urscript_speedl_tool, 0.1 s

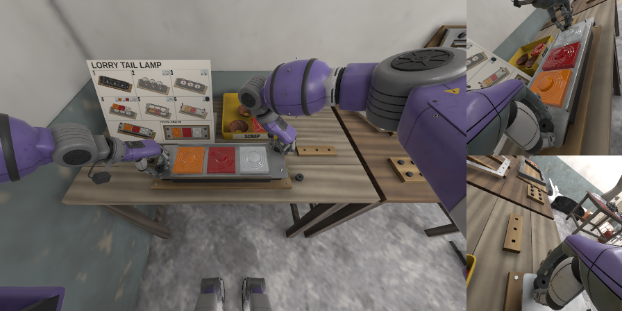R 157 454 359, 0 100 0, 90 0 -43, 18, tips 15 29 124, 24 63 125, 6 62 125, -10 43 56. L -237 455 276, 1 100 0, -71 0 -71, 18, tips 16 -30 124, 24 -64 125, 6 -64 125, -10 -42 56. Base. Head 0 54. Camera 514, 0 81 58, 100 0 0

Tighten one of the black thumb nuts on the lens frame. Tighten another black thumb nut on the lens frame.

speedl(in_tool([-0.002, -0.003, 0.000, 0.00, -0.01, 0.80]), a=5) # right
rq_move(246) # right
set_thumb([0.000, 0.000, 0.000]) # right
set_index([0.000, 0.000, 0.000]) # right
set_middle([0.000, 0.000, 0.000]) # right
set_ring([0.000, 0.000, 0.000]) # right
speedl(in_tool([-0.004, -0.002, 0.004, 0.01, 0.00, 0.76]), a=5) # left
rq_move(246) # left
set_thumb([0.000, 0.000, 0.000]) # left
set_index([0.000, 0.000, 0.000]) # left
set_middle([0.000, 0.000, 0.000]) # left
set_ring([0.000, 0.000, 0.000]) # left
set_base([0.000, 0.000, 0.00])
set_head([0.00, 0.00])
